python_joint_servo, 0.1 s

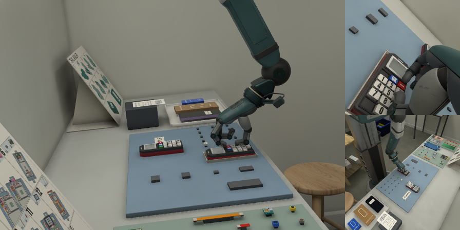R joints -4 96 109 -68 0, 404 38 829, 10 1 -100, 99 6 10, 10, tips 17 29 104, 17 66 108, 7 44 74. Torso joints 951. Camera 462 1191 1249, 8 -96 -26, -99 -5 -9
arm.servo_j([-0.065, 1.680, 1.910, -1.190, 0.001])
arm.gripper.move(0.010)
arm.move_thumb(0.017, 0.029, 0.104)
arm.move_index(0.017, 0.066, 0.108)
arm.move_middle(0.007, 0.044, 0.074)
torso.move(0.951)

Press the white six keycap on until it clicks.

arm.servo_j([-0.067, 1.718, 1.855, -1.174, 0.002])
arm.gripper.move(0.011)
arm.move_thumb(0.018, 0.028, 0.107)
torso.move(0.950)
